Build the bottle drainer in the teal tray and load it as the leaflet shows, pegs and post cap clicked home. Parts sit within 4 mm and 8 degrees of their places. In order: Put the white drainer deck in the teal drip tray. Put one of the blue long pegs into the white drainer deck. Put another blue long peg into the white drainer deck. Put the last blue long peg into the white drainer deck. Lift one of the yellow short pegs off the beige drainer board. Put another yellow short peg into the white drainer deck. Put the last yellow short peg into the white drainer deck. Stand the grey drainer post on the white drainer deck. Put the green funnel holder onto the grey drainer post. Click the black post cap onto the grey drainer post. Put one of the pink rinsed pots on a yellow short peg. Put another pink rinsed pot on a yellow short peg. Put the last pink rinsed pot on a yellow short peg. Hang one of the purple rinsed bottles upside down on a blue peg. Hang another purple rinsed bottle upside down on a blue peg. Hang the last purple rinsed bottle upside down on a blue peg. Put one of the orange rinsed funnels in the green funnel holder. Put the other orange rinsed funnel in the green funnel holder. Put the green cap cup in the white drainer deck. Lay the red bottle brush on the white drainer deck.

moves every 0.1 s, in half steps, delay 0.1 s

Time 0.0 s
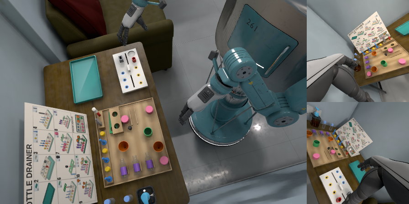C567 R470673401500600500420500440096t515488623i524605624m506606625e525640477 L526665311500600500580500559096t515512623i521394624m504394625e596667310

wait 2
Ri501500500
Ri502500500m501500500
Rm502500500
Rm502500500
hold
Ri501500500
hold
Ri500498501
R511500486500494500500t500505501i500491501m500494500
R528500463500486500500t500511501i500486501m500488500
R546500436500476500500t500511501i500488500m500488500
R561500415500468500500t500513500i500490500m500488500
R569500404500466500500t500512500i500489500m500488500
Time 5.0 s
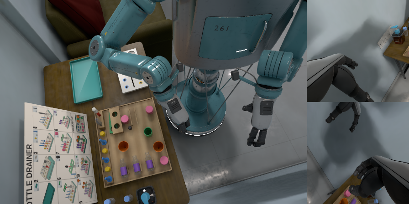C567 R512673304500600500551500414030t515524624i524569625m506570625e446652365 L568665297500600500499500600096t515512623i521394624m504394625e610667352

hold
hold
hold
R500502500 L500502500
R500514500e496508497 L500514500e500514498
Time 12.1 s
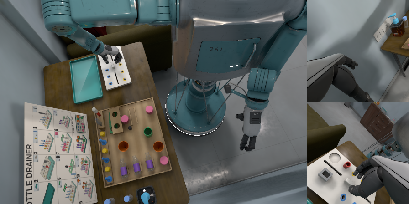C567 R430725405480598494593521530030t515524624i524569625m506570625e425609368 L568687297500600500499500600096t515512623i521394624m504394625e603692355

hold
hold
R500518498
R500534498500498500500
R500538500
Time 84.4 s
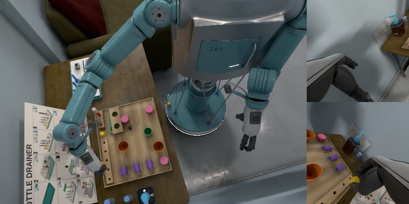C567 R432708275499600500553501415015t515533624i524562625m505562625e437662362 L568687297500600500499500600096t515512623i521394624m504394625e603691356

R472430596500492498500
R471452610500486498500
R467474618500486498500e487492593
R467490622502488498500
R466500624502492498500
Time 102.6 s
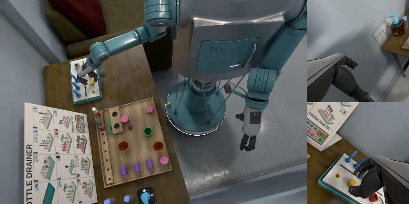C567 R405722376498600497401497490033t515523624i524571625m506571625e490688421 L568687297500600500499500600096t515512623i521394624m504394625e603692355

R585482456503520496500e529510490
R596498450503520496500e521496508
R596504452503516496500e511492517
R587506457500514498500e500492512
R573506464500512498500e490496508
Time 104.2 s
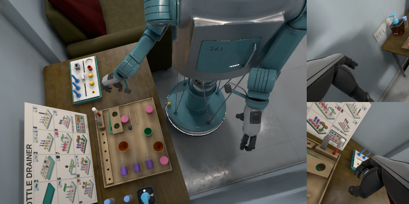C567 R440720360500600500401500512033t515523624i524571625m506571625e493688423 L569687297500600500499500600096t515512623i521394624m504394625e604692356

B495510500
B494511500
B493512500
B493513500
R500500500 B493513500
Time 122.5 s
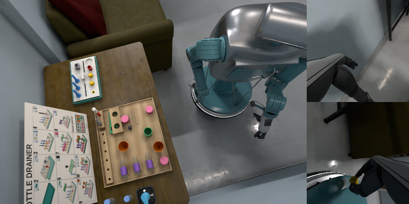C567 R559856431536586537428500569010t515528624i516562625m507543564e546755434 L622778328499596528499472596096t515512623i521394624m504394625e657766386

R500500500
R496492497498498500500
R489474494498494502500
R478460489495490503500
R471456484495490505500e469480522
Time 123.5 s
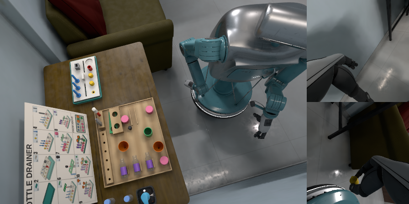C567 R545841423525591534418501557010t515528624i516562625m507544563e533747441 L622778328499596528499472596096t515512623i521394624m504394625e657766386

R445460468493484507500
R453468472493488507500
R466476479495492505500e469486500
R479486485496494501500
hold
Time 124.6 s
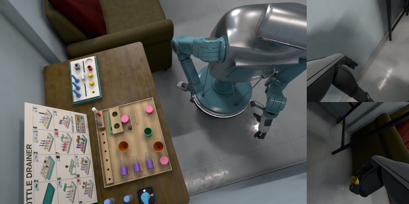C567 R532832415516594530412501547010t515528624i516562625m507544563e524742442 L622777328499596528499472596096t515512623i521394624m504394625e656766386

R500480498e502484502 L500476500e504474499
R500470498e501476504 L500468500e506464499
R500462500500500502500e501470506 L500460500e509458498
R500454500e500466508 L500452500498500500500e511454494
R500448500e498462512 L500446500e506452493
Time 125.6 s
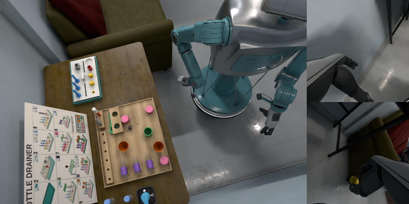C567 R532810414516594529412500547010t515528624i516562625m507544563e524727445 L622755328500596527499473596096t515512623i521394624m504394625e661744383

R500456500e500464508 L500456500e513452495
R500454500e498464508 L500454500e511452494
R500458500e499464506 L500458500e511452496
R500462500e501466506 L500462500e512452500
R500460500t502508499m500501500e501464506 L500458500e511450498
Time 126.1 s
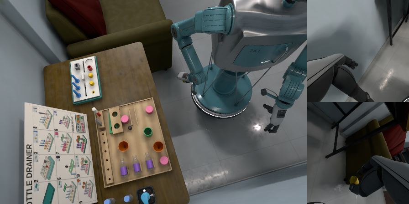C567 R532799415516594530412500547010t515528624i516562625m507544563e525717447 L622743328500596527499473596096t515512623i521394624m504394625e664731382

R500456500e501462506 L500456500e511450496
R500456500e501464506 L500458500e513450497
R500458500e501464506 L500458500e511450496
R500458500e499464506 L500458500e511450496
R500460500e499464504 L500460500e511450498
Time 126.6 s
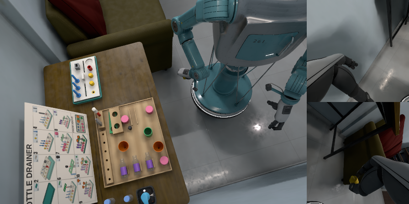C567 R532787415516594529412500547010t517529624i516563625m507545563e525708448 L622732328500596527499473596096t515512623i521394624m504394625e667717380

R500458500e501462504 L500460500e511450496
R500458500e501464504 L500458500e511448496
R500458502e501462504 L500458500e513448495
R502458502e501462504 L500460500e513448495
R502458502e501462504 L500460500e513448495
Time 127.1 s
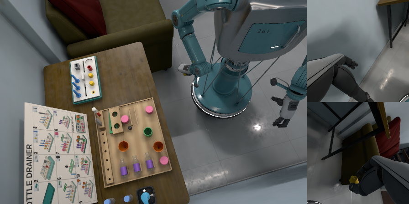C567 R532776415516594530412500547010t517529624i516563625m507545563e525698449 L622721328500596527499473596096t515512623i521394624m504394625e671703379

R500458500e499462504 L500458500502500500500e514446493
R500458500e500462502 L502460498e516444491
R500464500e502464500 L500464498e520444494
R500472500e504466499 L500474500e521448496
R500480500e502478498 L500482500e520460492
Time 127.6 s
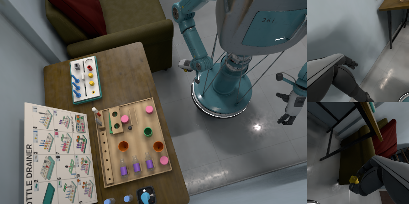C567 R532766415516594530412500547010t517529624i516563625m507545563e525688450 L622711328500596528499472596096t515512623i521394624m504394625e675689378

R500490500e500490500 Le519476488
Rt500508498i501493499
hold
hold
hold
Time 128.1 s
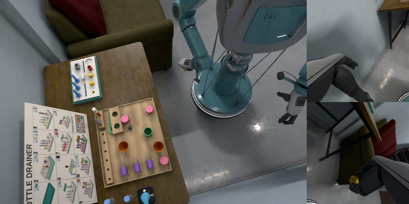C567 R532765415516594530412500547010t516529624i516563626m507545563e525687450 L622711328500596528499472596096t515512623i521394624m504394625e678686376

R498496500502498500500 L500498500
R489478496504486499500
R478456487504472499500
R471438482506462499500e490486516
R465428481508456500500e544494546
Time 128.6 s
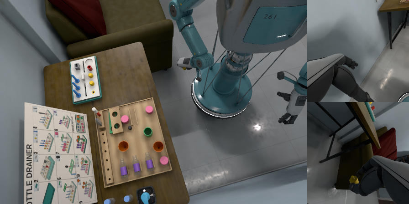C567 R528756413510593535405499530010t516529624i516563626m507545563e522685451 L622710328500596528499472596096t515512623i521394624m504394625e678686376

R459424483510452502500e547492551
R454424484510448502500e509482535
R453432480510446502500e479474524
R451440480510448502500e471470523
R443444480510450502500t499507498e472468525
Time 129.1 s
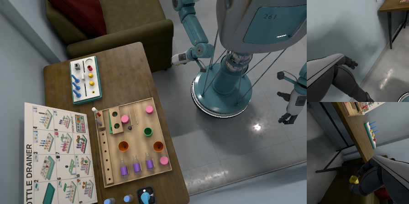C567 R515738408491590543401498484010t516529624i516563626m507545563e524680460 L622710328500596528499472596096t515512623i521394624m504394625e678685376

R433446480508450502500e468460528
R424452480508450502500e447446522
R422460480508452502500e428432514
R436472483508462502500
R455482489506472501500
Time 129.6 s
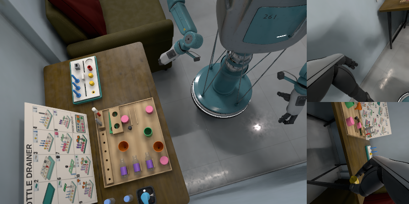C567 R496726403471586542417500444010t515529624i516563626m507545563e510665464 L622710328500596528499472596096t515512623i521394624m504394625e678686376

R477490493502484500500
R490496498
hold
hold
hold
B503496500
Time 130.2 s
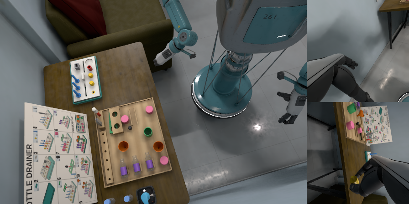C567 R493725402468586541421500438010t515529624i516563626m507545563e507662465 L622710328500596528499472596096t515512623i521394624m504394625e678686376

B508487500
B515476500
B522466500
B527458501
B530452501
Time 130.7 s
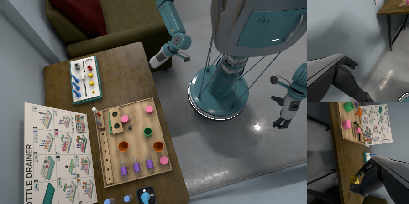C567 R481725394468586541421500438010t515529624i516563626m507545563e492662456 L610710321500596528499472596096t515512623i521394624m504394625e663686367

Rt502507498i501492497 B532449501
B533448500
B532449500
B530453501
B526459501
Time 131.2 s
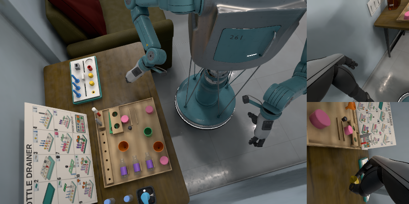C567 R453725375468586541422500438010t516529624i516563625m507545563e464662437 L582710302500596528499472596096t515512623i521394624m504394625e635686349

B521467500
B515476500
B509486500
hold
hold
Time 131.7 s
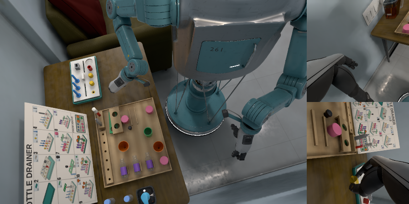C567 R438725366468586541422501438010t516529624i515563625m507545563e453662430 L568710293500596528499472596096t515512623i521394624m504394625e624686341

hold
hold
hold
hold
Rt500507498
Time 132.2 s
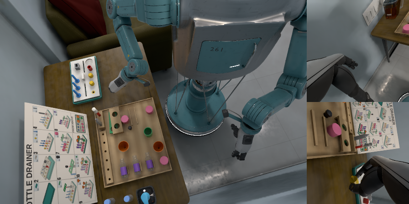C567 R439725366468586541422500438010t516529624i515563625m507545563e453662430 L569710293500596528499472596096t515512623i521394624m504394625e624686342

hold
hold
R500520502
R502538502
R502548502
R502548502
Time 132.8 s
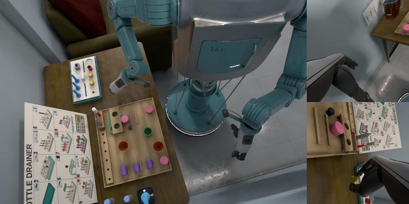C567 R439730367468586541422500438010t516528624i516563625m507545563e455664429 L569710293500596528499472596096t515512623i521394624m504394625e624686341

R500536502
R500522502
R500514500
R500512500
hold
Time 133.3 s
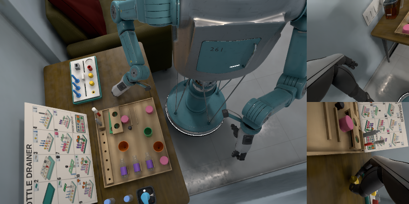C567 R439737367468586541422500438010t516528624i516563625m507545563e456667429 L569710293500596528499472596096t515512623i521394624m504394625e624686341

hold
hold
Rt500504499i501497499
Rt501500500i500499500
Rt500499500i500501500
Rt500498500i500501500
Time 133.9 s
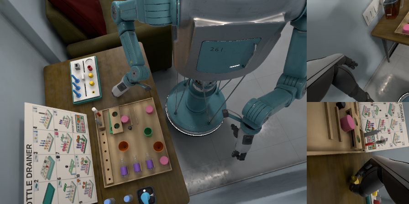C567 R439738367468586541422500438012t516528624i516564625m507545563e457667429 L569710293500596528499472596096t515512623i521394624m504394625e624686341

Rt500498500i500502500
Rt500497500i500503500
Rt500493500i500509500m500499504
Rt499494500m500498507
Rm500498507
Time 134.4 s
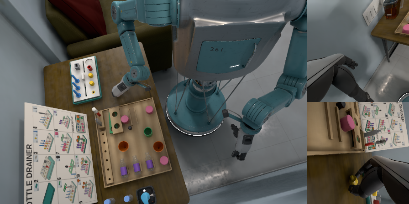C567 R439738367468586541422500438020t516522624i516570625m507545565e457667429 L569710293500596528499472596096t515512623i521394624m504394625e624686341

Rm500499507
Ri499501500
Rm500501503
R500490500i500501500e490492498
R500470500m500500501
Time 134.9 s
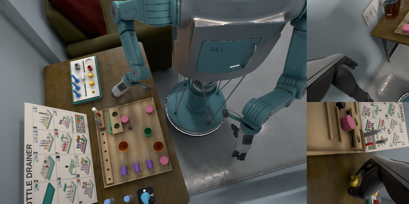C567 R439738367468586541422500438024t515520624i515574625m507543573e456666428 L569710293500596528499472596096t515512623i521394624m504394625e624686341

R500456500
R502454500
R500466500
R500484500
hold
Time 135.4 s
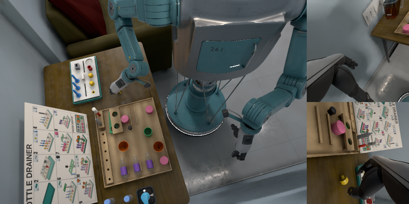C567 R439728367468586541422500438024t515520624i515574625m507543574e454663430 L569710293500596528499472596096t515512623i521394624m504394625e624686341

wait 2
Rt500499501i500502501m500500501
Rt499492502i501509502m499501512
Rt499481502i504520502m498512533
Rt500474499i506523499m499542547
Rt501476497i506521497m500555539
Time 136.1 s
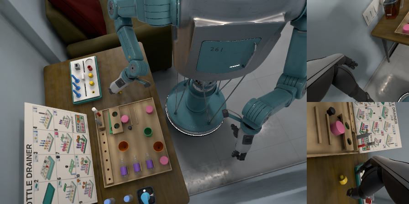C567 R439728367468586541422500438047t514507626i517590628m505547597e454663430 L569710293500596528499472596096t515512623i521394624m504394625e624686341

Ri505512497m502550518
Rt500493498m502529502
hold
hold
Re507504504
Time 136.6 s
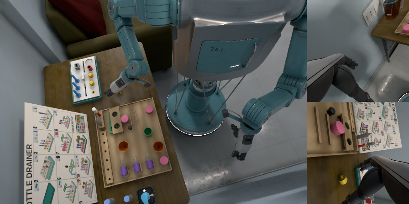C567 R439728367468586541422500438096t515488623i524606624m507606625e454663430 L569710293500596528499472596096t515512623i521394624m504394625e624686341

Re536518516
Re563532523
Re575538524
Re578538516
Re582536511
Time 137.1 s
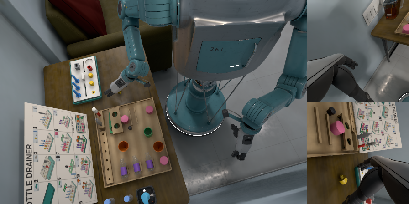C567 R439728367468586541422500438096t515488623i524606624m507606625e469671435 L569710293500596528499472596096t515512623i521394624m504394625e624686341

Re583534505
Re580532498
Re581532492
Re566524489
R500500500
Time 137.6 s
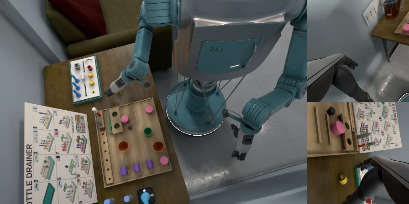C567 R439728367469586541422501438096t515488623i524606624m507606625e490679434 L569710293500596528499472596096t515512623i521394624m504394625e624686341

hold
hold
hold
R498498502488500491500t500508501i500497501m500496500e478476520
R495496505473500480500t500514501i500491501m500490500e452446543
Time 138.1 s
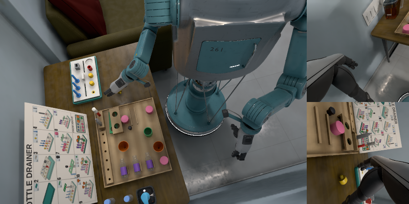C567 R439728367470588538422500438096t515489623i524606624m507605625e489677435 L569710293500596528499472596096t515512623i521394624m504394625e624686341

R494494509461500470500t500516501i500489501m500487500e451422557
R496496509453500462500t500514500i500488500m500487500e475414560
R496496509449500461500t500513500i500489500m500487500e487412552
R494496511449502461500t500514500i500489500m500488500e485414544
R494498509454502464500t500513500i500488500m500488500e488432530
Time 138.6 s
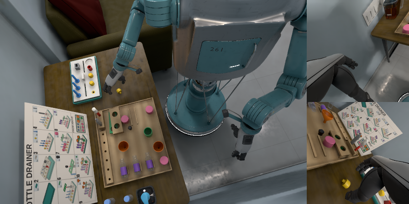C567 R439727368502600498422500438059t515512624i523587626m507585625e481655449 L569710293499596528499472596096t515512623i521394624m504394625e624686341

R494498507458500467500t500505500i500489500m500488500e507464518
R496500507461500472500t500502500i500489500m500494500e515488507
R497500505466502475500t500502500i500495500m500495500e513498505
R497500505470502477500i500496500m500497500e504500501
R495502503472502478500t500503500e503510496
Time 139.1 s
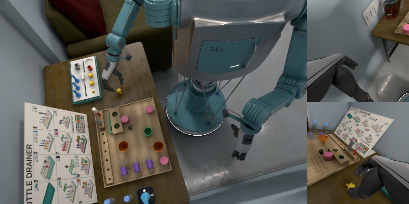C567 R439727369526590466421500439040t515519624i523574626m507574625e482650452 L569710293500596528499472596096t515512623i521394624m504394625e624686341

R494504507467502473500i500497500e525542487
R497504505458500467500i500499500e545578470
R499502504452500466500t500503500i500498500m500499500
R500504502452500466500t500501500i500501500m500500501
R498504502459500469500
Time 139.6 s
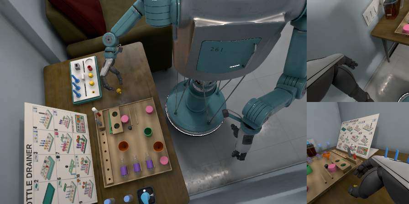C567 R438727369548561437421500439035t515522624i523571626m507572625e490667444 L569710293499596528499472596096t515512623i521394624m504394625e624686341

R498504502468500477500t500499500
R500502502480500486500
Rm500500499
hold
R500502500500500500500
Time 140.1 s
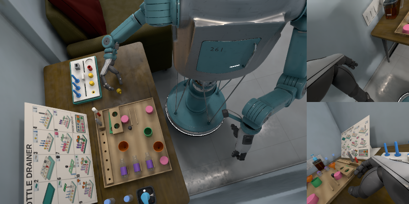C567 R438727369554544429420500439036t515521624i523573626m507572625e489673440 L569710293500596528499472596096t515512623i521394624m504394625e624686341

hold
hold
R500524500498498498500
R500548500497498495500
R500556498
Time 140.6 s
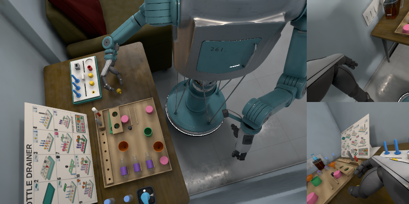C567 R438732369556542428421500439036t515521624i524573626m507573625e487676436 L569710293500596528499472596096t515512623i521394624m504394625e624686341

R500548500
R500528500
hold
hold
hold
Rt500505500i500494500m500496500
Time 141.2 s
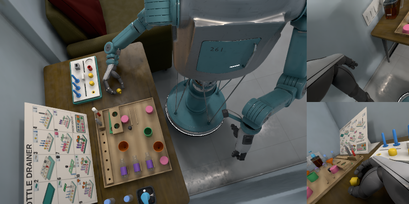C567 R438738369556542428421500439036t515521624i523573626m507573625e485679433 L569710293500596528499472596096t515512623i521394624m504394625e624686341

hold
Ri500494500m500496500
Rt500504500i500494500m500496500
Rt500504500i500494500m500496500
Rt500504500i500494500m500496500
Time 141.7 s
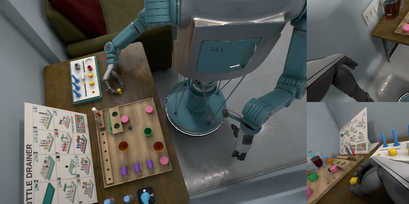C567 R438738369556542428421500439022t515528624i524564626m507566625e485679433 L569710293500596528499472596096t515512623i521394624m504394625e624686341

Rt500504500i500494500m500496500
Rt500499500i500494500m500496500
Rt500503499i500498499m500499500
Rt500510497i499496498m500497498
Rt501517495i499495497m499496497
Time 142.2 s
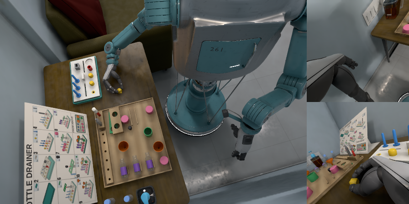C567 R438738369556542428421500439018t515529624i524559626m507564625e485679433 L569710293500596528499472596096t515512623i521394624m504394625e624686341

Rt501516495i499494497m499494497
Rt501515496i499493498
Rm500493498
hold
hold
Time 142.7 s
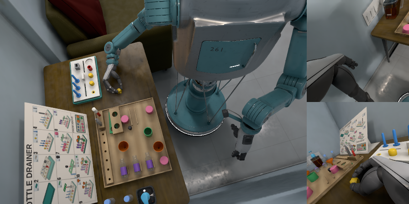C567 R438738369556542428421500439015t516531624i524559625m506564625e485679433 L569710293500596528499472596096t515512623i521394624m504394625e624686341

hold
R500486500502498502500
R498470500505498505500e503478523
R490456498512494519500e501464537
R481448494520488531500
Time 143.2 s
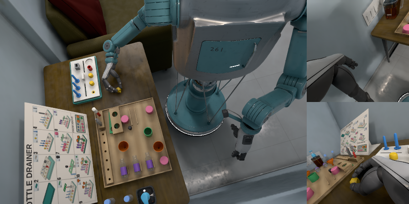C567 R437733369554549432422498437015t515531624i524559625m506564625e486675437 L569710293500596528499472596096t515512623i521394624m504394625e624686341

R469448492528484543500
R461456490533482548500
R461464490535482550500
R464470488534482552500
R460474488534482552500e462450517
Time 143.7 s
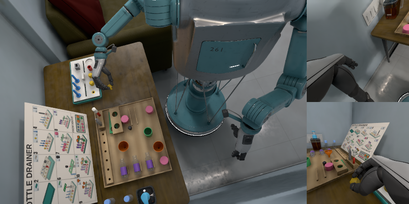C567 R427723368534585460437489423015t515531624i524559625m506564625e478660446 L569710293500596528499472596096t515512623i521394624m504394625e624686341

R456474487534482552500e471474504
R458478487535482550500e488506491
R462484488535482550500e506534483
R467492491536482552500e510542480
R471498492536482552500e506532483
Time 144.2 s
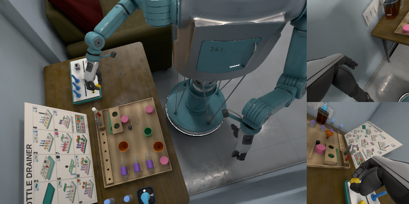C567 R415719366493599493457490410015t515531624i524559625m506564625e475662444 L569710293500596528499472596096t515512623i521394624m504394625e624686341

R469508492533484548500e498526481
R467518493528486541500e494526478
R476526497521490529500e502528480
R490526498512492519500
R500516500506496509500
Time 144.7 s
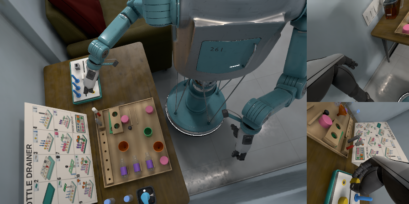C567 R408723365461592511470499405015t515531624i524559625m506564625e475669439 L569710293500596528499472596096t515512623i521394624m504394625e624686341

hold
hold
hold
R500508498505500497500
R498516498507500495500
R499520496507500493500
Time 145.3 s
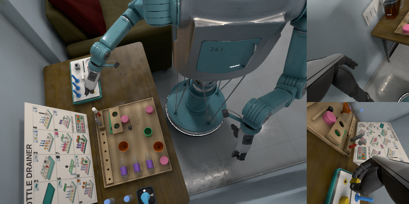C567 R408725365461591514470502405015t515531624i524559625m506564625e475670438 L569710293500596528499472596096t515512623i521394624m504394625e624686341

R499520496507500493500t502514496i498493497m500492497
R500518498
R500516500502500498500
R500516500
R500514500
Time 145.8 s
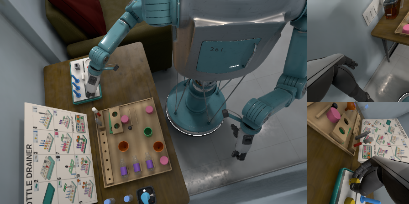C567 R408730364464592518470507405015t515531624i523558625m507564625e473671436 L569710293500596528499472596096t515512623i521394624m504394625e624686341

R500514500
hold
Rt505515496i499495499
hold
hold
